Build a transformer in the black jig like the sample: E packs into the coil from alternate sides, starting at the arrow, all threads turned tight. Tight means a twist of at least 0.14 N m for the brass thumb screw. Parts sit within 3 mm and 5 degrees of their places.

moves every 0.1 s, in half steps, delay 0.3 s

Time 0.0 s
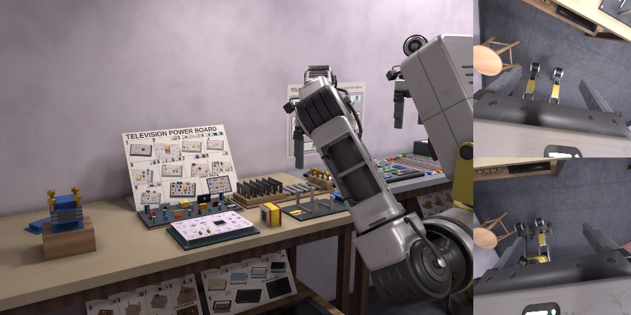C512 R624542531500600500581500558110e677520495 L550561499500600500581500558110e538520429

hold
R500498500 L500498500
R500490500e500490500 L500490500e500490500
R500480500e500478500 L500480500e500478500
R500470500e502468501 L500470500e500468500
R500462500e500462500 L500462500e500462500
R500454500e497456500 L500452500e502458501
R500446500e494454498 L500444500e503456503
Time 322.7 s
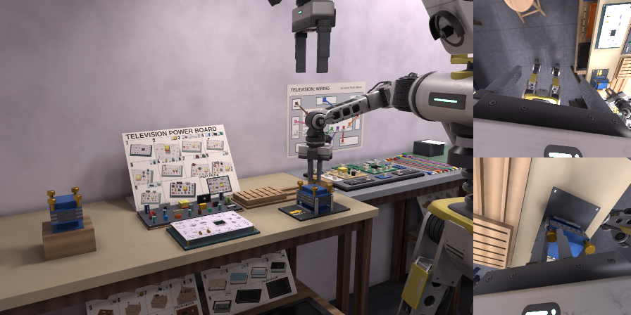C512 R569600593501600500582500442018e637525606 L538502459500600500482500598110e596462419

R498500499502624501500
R498500499500624500500e504514498
R498500499500624500500
R498500499502624501500e504510498
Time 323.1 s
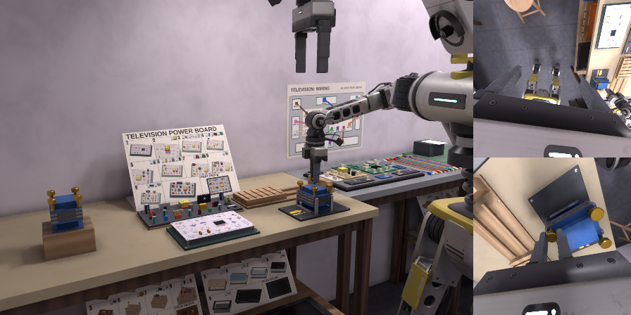C512 R569600593501600500506500400018e638527606 L538502459500600500482500598110e596462419

R498500499502622501500
R498500499500622500500e507514498
R498498499499624502500
R498498499500624500500e505516497
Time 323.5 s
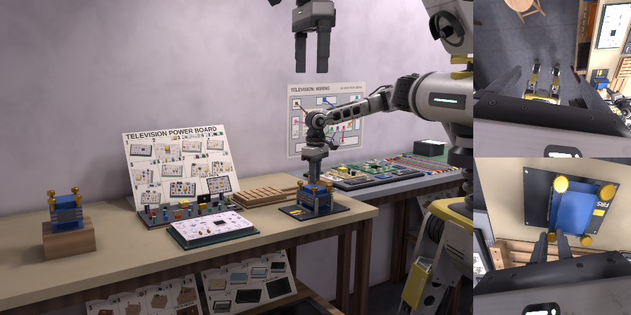C512 R569600593500600500425500433018e638529605 L538502459500600500482500598110e596462419

R498498499500624500500
R500498500500624500500e505514497
R500498500500624500500
R500498500500616500500e504518495
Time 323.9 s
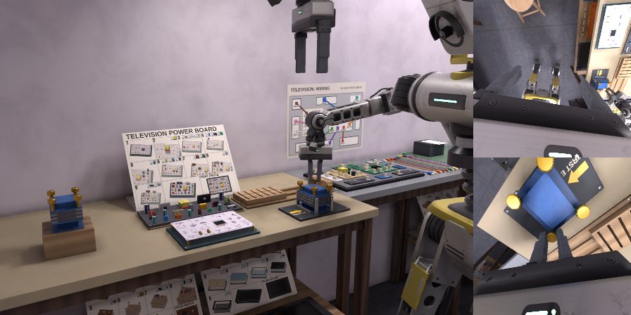C512 R569600593500600500401500517018e639531605 L538502459500600500482500598110e596462419

R500498500500574500500
R498498499500528500500
hold
hold
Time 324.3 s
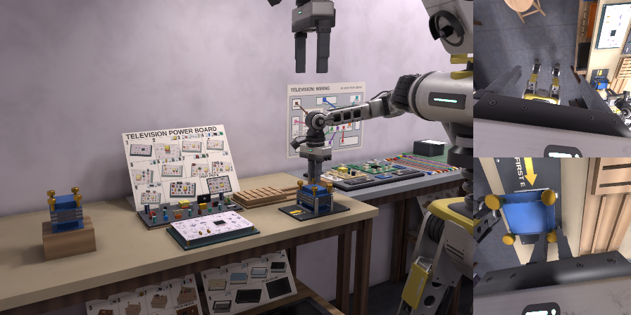C512 R569600593500600500457500590018e640535604 L538502459500600500482500598110e596462419

R500498500500500500510
hold
hold
hold
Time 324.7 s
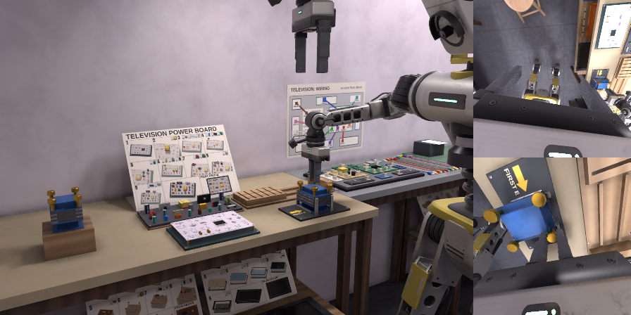C512 R569600593500600500461500592018e639535604 L538502459500600500482500598110e596462419

R500502500500492500500
R500502500500450500500
R500500500500404500500e500490503
R500500500500382500500
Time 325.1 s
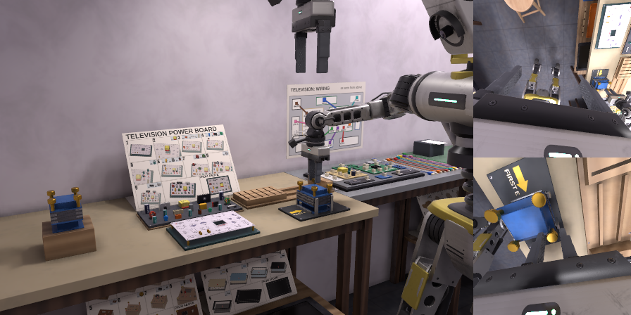C512 R569599593500600500461500592028e639535604 L538502459500600500482500598110e596462419

R500500500500378500500e500488503
R500500500500376500500
R500500500500376500500e500488503
R500500500500376500500
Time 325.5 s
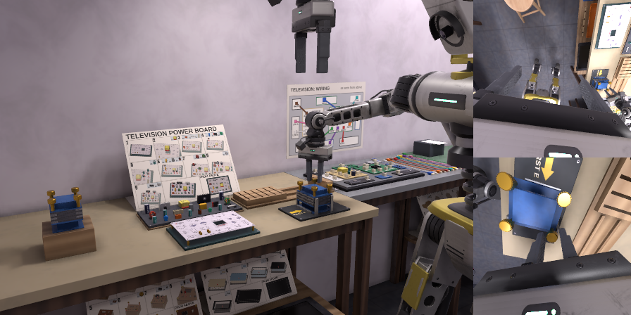C512 R569600593500600500412500547028e639533605 L538502459500600500482500598110e596462419

R500500500500376500500e499492502
R500500500500376500500
R500500500500376500500e502494501
R500500500500376500500
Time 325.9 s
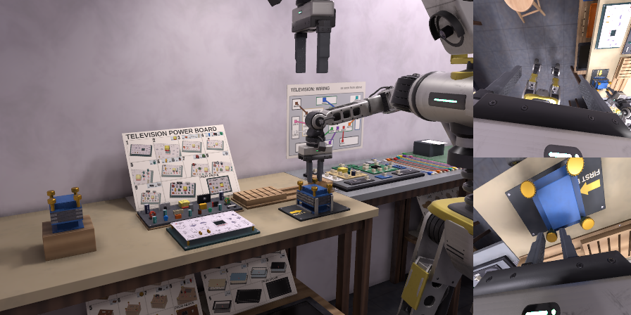C512 R569600593500600500408500460028e638530605 L538502459500600500482500598110e596462419

R500500500500378500500e499490502
R500500500500378500500
R500500500500376500500e497496500
R500500500500376500500
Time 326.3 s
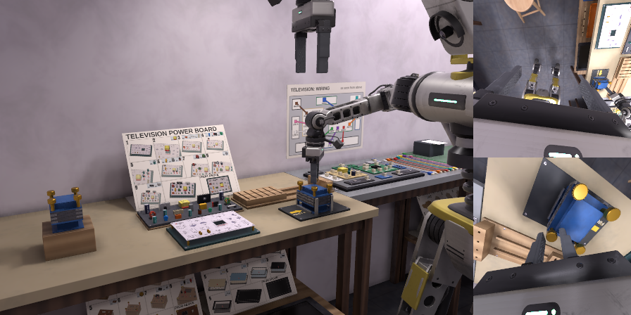C512 R569600593500600500474500403028e638528606 L538502459500600500482500598110e596462419

R500500500500376500500e497496500
R500500500500376500500
R500500500500376500500e497494500
R500500500498376499500
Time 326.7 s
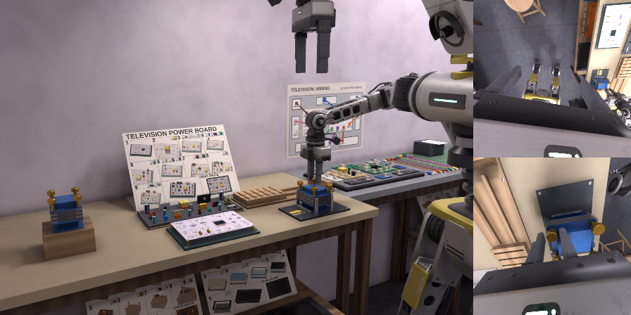C512 R569600593500600500560500420028e637526606 L538502459500600500482500598110e596462419

R500500500500378500500e497496500
R500500500500378500500
R500500500500376500500e497496500
R500500500500376500500
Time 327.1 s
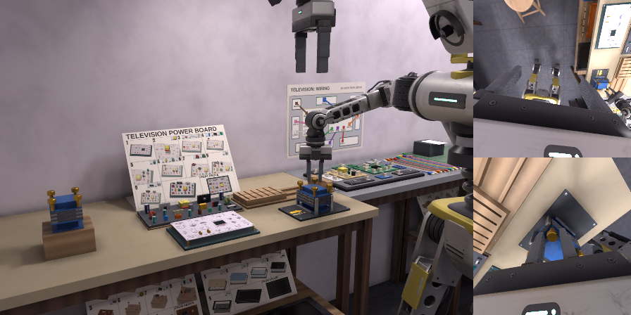C512 R569600593500600500600500497028e637524606 L538502459500600500482500598110e596461419

R500500500500376500500e494494501
R500500500500376500500
R500500500500384500500e497496500
R502500501500426500500
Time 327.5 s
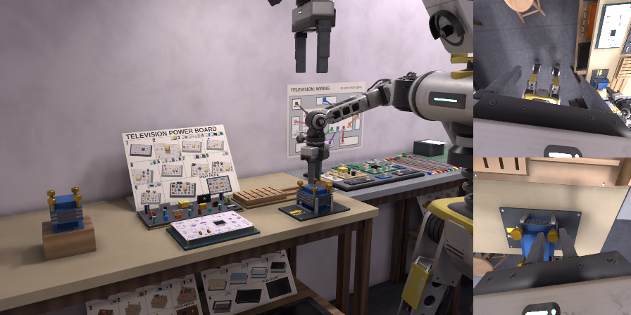C512 R569600593500600500565500576028e636523606 L538502459500600500482500598110e596461419

R500500500500472500500
hold
hold
R500500500500500500482
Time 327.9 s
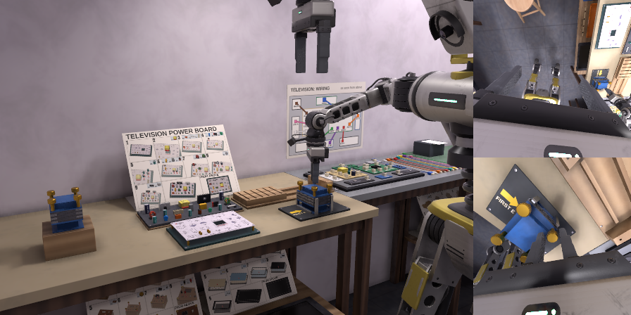C512 R569600593500600500504500600028e636522606 L538502459500600500482500598110e596462419

hold
hold
hold
R500500500500528500500
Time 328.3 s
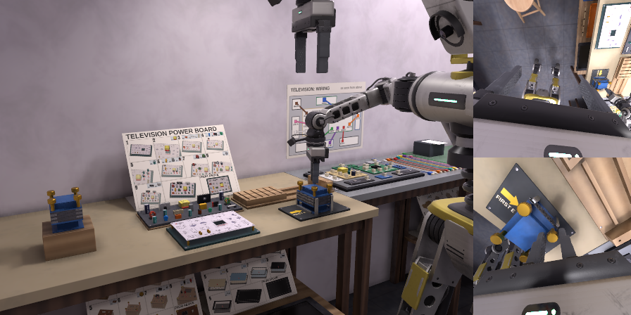C512 R569600593500600500503500600018e636521606 L538502459500600500482500598110e596462419

R500500500500576500500e498506499
R501500498500610500500
R501500498500622500500e501510498
R501500498500624500500
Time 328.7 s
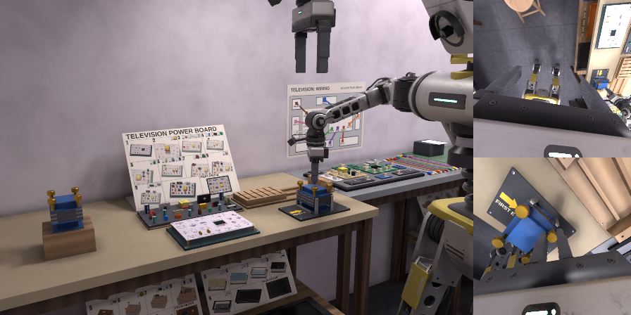C512 R569600593500600500518500598018e636521606 L538502459500600500482500598110e596462419

R501500498500624500500e504512498
R500500497500622500500
R500500497500622500500
R500500497500624500500e503506500
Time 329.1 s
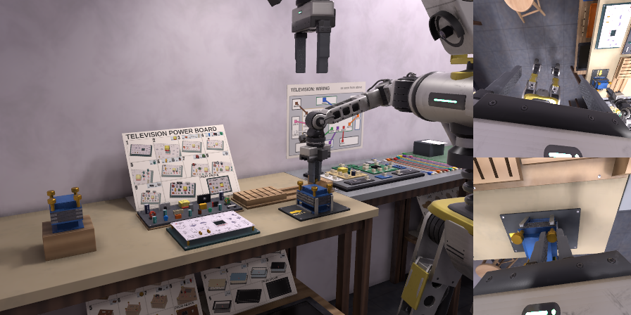C512 R569600593500600500592500539018e637523606 L538502459500600500482500598110e596462419

R500500497500624500500
R498500499499624502500e504510498
R498500499499624502500
R498500499500624500500e501512498
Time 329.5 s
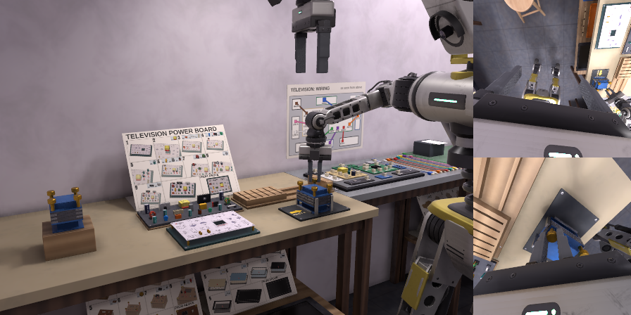C512 R569600593500600501593500462018e637524606 L538502459500600500482500598110e596462419

R498500499500624500500
R498500499500624500500e504514498
R498500499502624501500
R498500499502624501500e504510498
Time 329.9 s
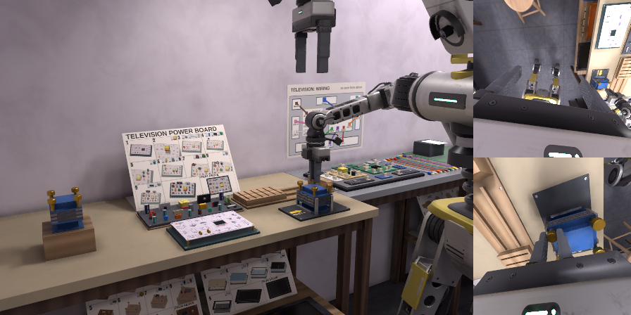C512 R569600593501600500528500404018e637526606 L538502459500600500482500598110e596462419

R498500499502622501500
R498500499500622500500e504512498
R497500500500624500500
R497500500500624500500e507514498
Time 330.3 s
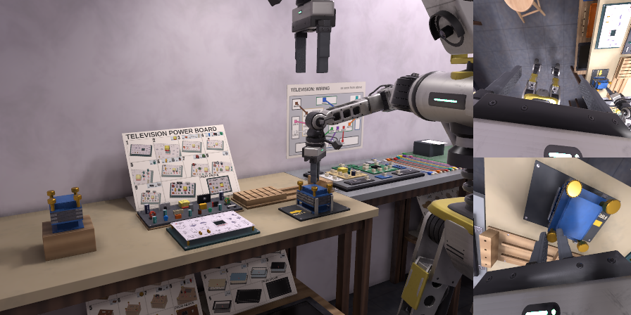C512 R569600593500600500442500418018e638528606 L538502459500600500482500598110e596462419

R500500500502624501500
R500498500502624501500e504518495
R500498500500624500500
R500498500499624502500e504516495
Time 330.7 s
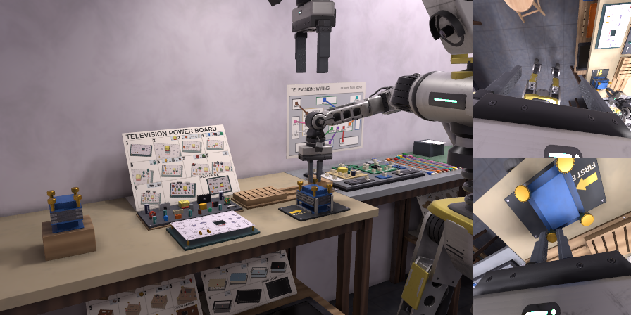C512 R569600593500600500400500494018e638530605 L538502459500600500482500598110e596462419

R500498500500624500500
R500498500500596500500e503514497
R500498500500548500500
R500498500500514500500
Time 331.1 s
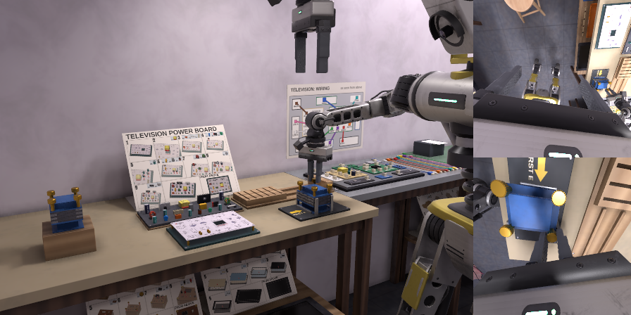C512 R569600593500600500434500575018e639533604 L538502459500600500482500598110e596462419

hold
hold
R500498500500500500510
hold
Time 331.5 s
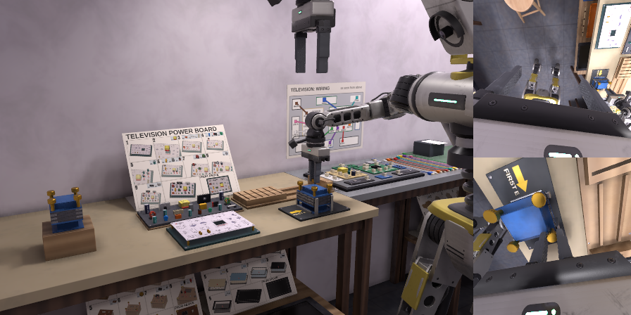C512 R569600593500600500461500592018e640535604 L538502459500600500482500598110e596462419

hold
hold
R500502500500472500500
R500502500500424500500e499492502
R500500500500390500500
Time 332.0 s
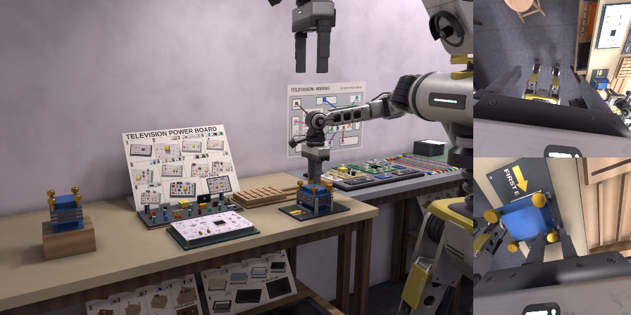C512 R569600593500600500461500592028e639535604 L538502459500600500482500598110e596462419

R500500500500380500500e497488503
R500500500500378500500
R500500500500376500500e499492502
R500500500500376500500
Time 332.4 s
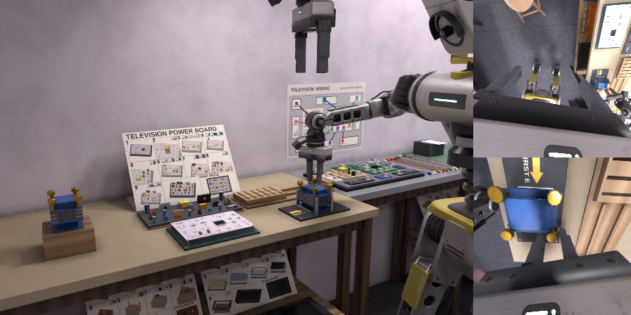C512 R569600593500600500424500565028e639533605 L538502459500600500482500598110e596462419

R500500500500376500500e500486503
R500500500500376500500e499492502
R500500500500376500500
R500500500500376500500e496490502
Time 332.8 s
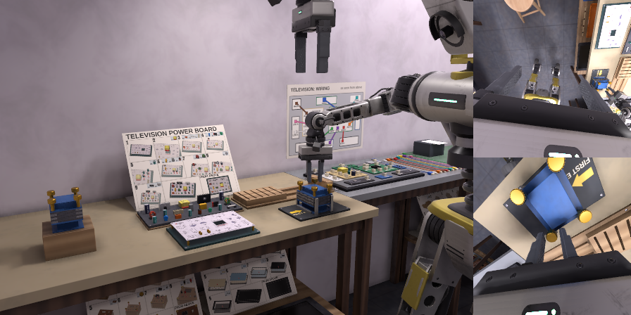C512 R569600593500600500402500482028e639530605 L538502459500600500482500598110e596462419

R500500500500376500500
R500500500500378500500e499490502
R500500500500378500500
R500500500500376500500e497496500
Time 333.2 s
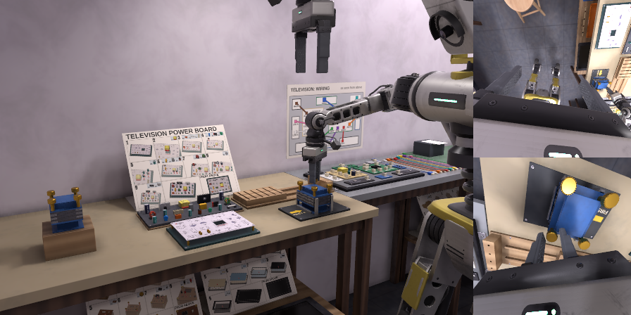C512 R569600593500600500464500407028e638527606 L538502459500600500482500598110e596462419

R500500500500376500500
R500500500500376500500e497496500
R501500498500376500500
R500500500500376500500e497496500
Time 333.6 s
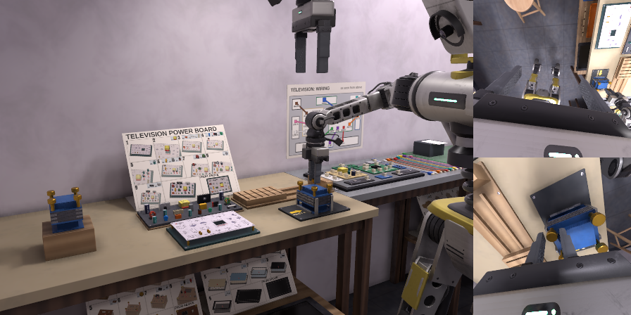C512 R569600593500600500540500409028e637526606 L538502459500600500482500598110e596462419

R500500500500376500500
R500500500500378500500e494494501
R500500500500378500500
R500500500500376500500e497496500
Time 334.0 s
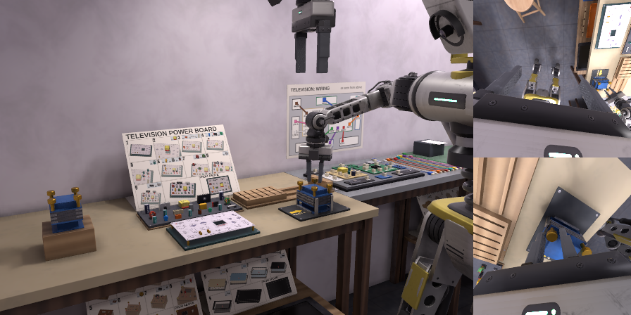C512 R569600593500600500597500475028e637524606 L538502459500600500482500598110e596462419

R500500500500376500500
R500500500500376500500e497496500
R500500500501376498500
R500500500501404498500
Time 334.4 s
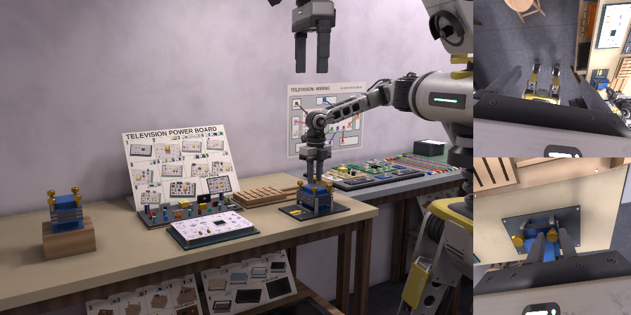C512 R569600593500600500573500569028e636522606 L538502458500600500482500598110e596462419

R500500500500452500500
hold
hold
R500500500500500500500
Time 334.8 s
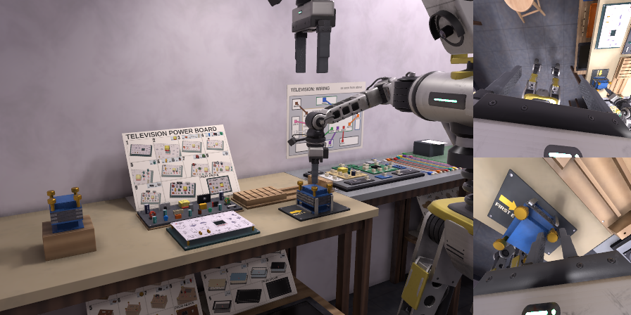C512 R569600593500600500509500600028e636521607 L538502459500600500482500598110e596462419

hold
hold
R500500500500500500482
hold
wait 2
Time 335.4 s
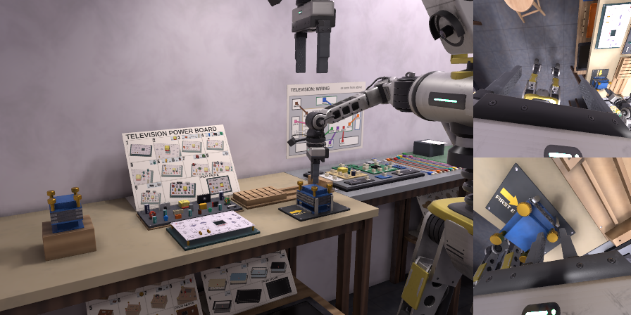C512 R569600593500600500503500600028e636521606 L538502459500600500482500598110e596462419

R500500500500524500500e501510498
R500500500500568500500
R500500500500598500500
R500500500500608500500e498506499
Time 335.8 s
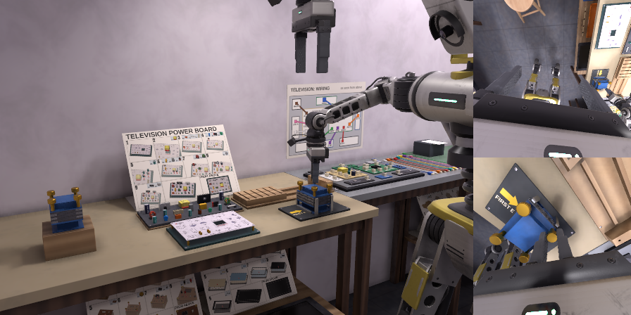C512 R569600593500600500505500600018e636521606 L538502459500600500482500598110e596462419

R498500499500610500500
R498500499500612500500e503508500
R498500499500612500500
R498500499500612500500e506508499
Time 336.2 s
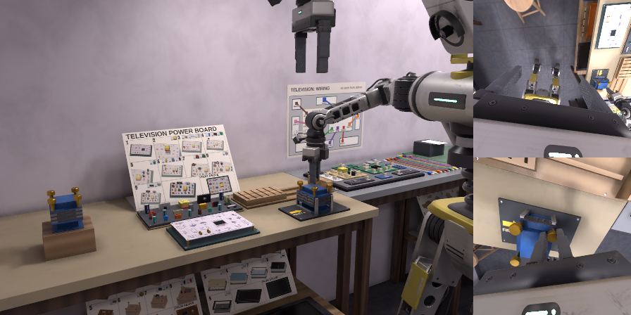C512 R569600593500600500568500573018e636522606 L538502459500600500482500598110e596462419

R498500499500610500500
R498500499500610500500e506508499
R498500499500610500500
R498500499500612500500e506508499
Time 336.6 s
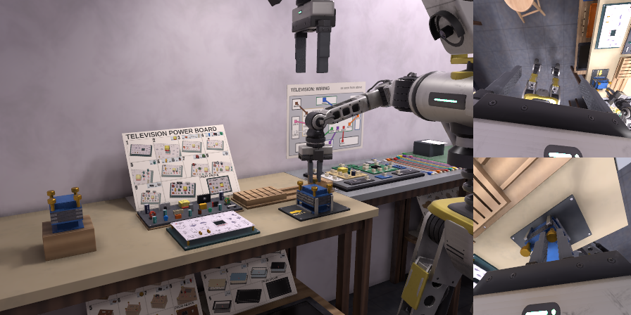C512 R569600593500600500600500501018e637523606 L538502459500600500482500598110e596462419

R498500499500612500500
R498500499500612500500e501510498
R500500500500596500500
R502500501500568500500
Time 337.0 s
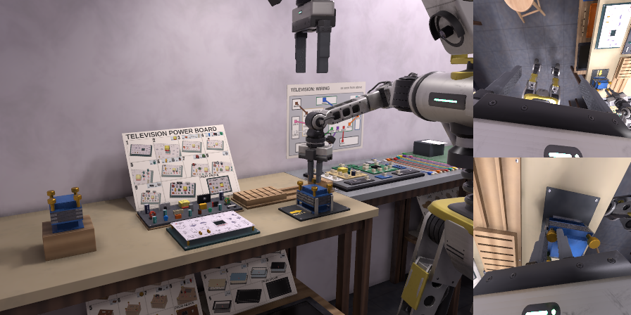C512 R569600593500600500563500422018e637525606 L538502458500600500482500598110e596462419

R503500500500546500500
R500500500500492500500
hold
hold
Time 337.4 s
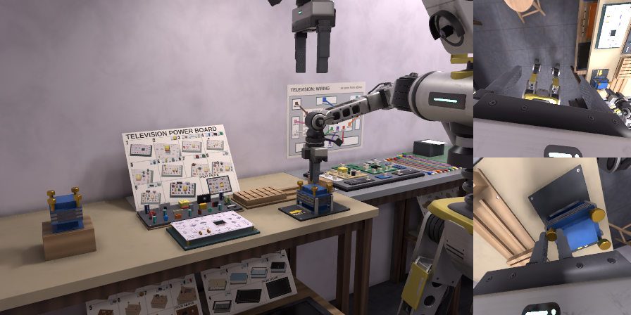C512 R569600593500600500518500402018e637526606 L538502459500600500482500598110e596462419

hold
hold
R500500500500544500500e501508498
R500500500500586500500
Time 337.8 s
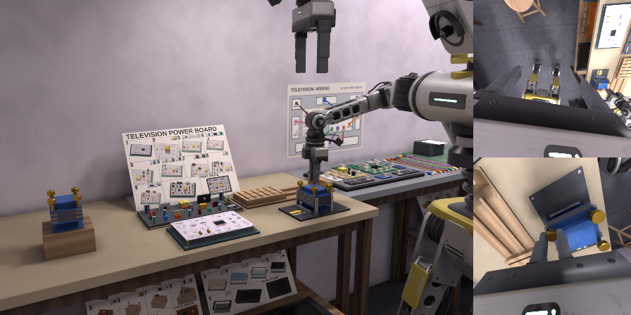C512 R569600593500600500525500403018e637525606 L538502459500600500482500598110e596462419

R500500500500606500500e504512498
R500500500500610500500
R498500499500610500500e501510498
R500500497500608500500
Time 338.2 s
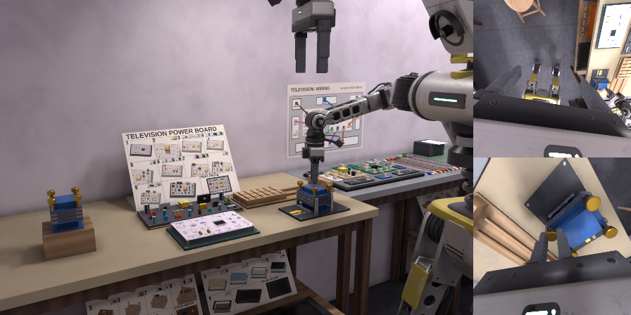C512 R569600593500600500487500401019e637526606 L538502459500600500482500598110e596461419

R500500497500608500500e504510498
R500500497499602502500
R497500497499566502500
R497500497500526500500
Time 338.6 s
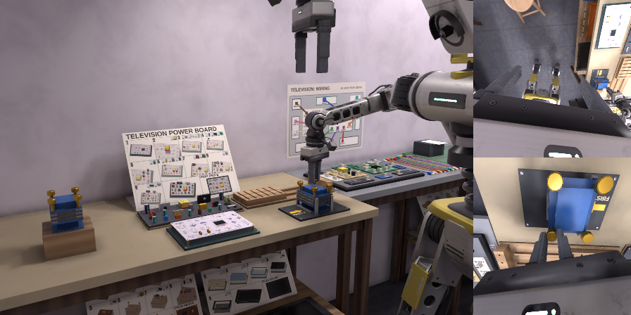C512 R569600593500600500415500448019e638528605 L538502459500600500482500598110e596461419

hold
hold
R500500500500500500500
hold
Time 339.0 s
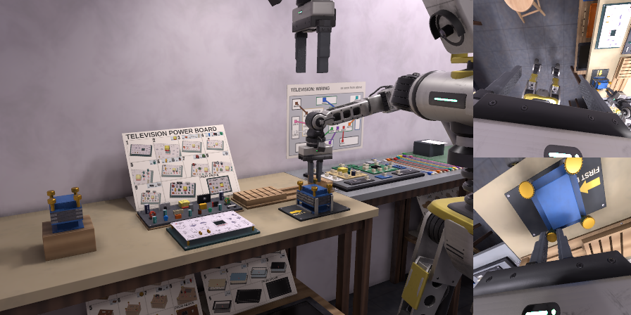C512 R569600593500600500403500474018e638529605 L538502459500600500482500598110e596461418

hold
hold
R498500499500500500518
hold
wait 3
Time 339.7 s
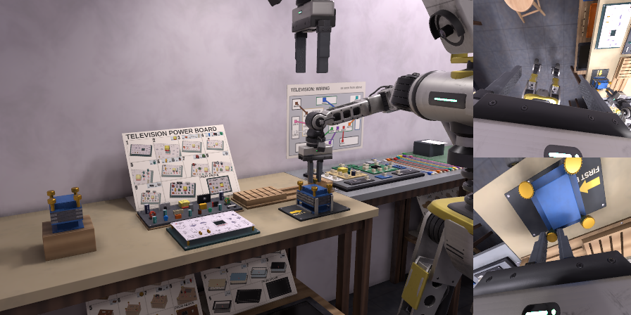C512 R569600593500600500403500474034e638529605 L538502459500600500482500598110e596461418

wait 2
R500476500500500500540
R498448499499500502540
R500418500499500502532e511502496
R500404500e503506497
R500414500e496504499
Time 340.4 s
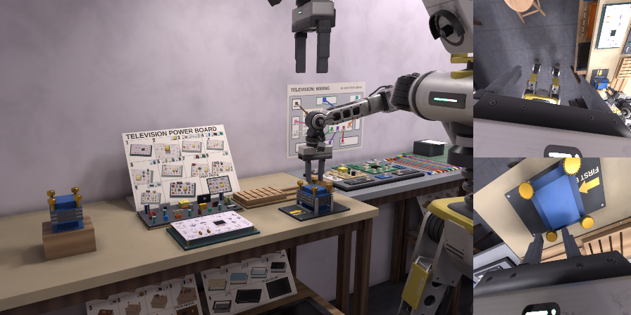C512 R569598593500600500403500474048e638529605 L538502459500600500482500598110e596461418

R500438500e494502501
R500468500
hold
R500500500
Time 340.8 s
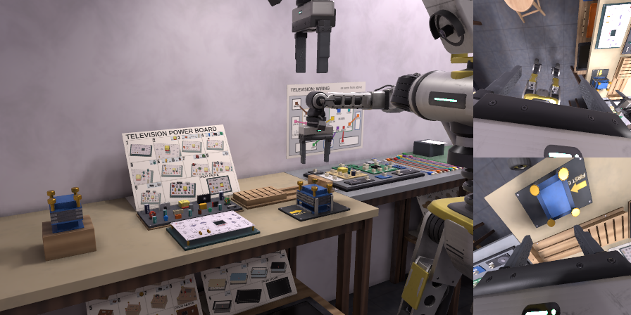C512 R569580593499600500403499474080e640529605 L538502458500600500482500598110e596461418

hold
hold
hold
hold
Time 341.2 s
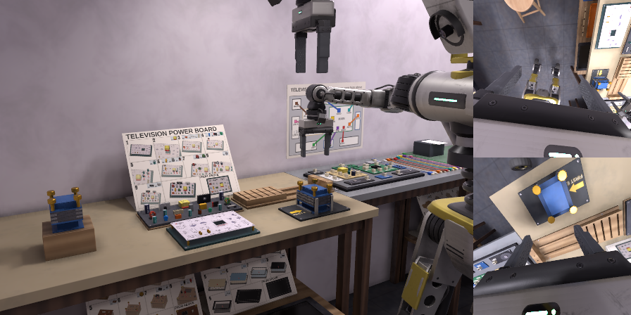C512 R569576593499600500403499474080e640529605 L538502459500600500482500598110e596461419

hold
hold
hold
hold
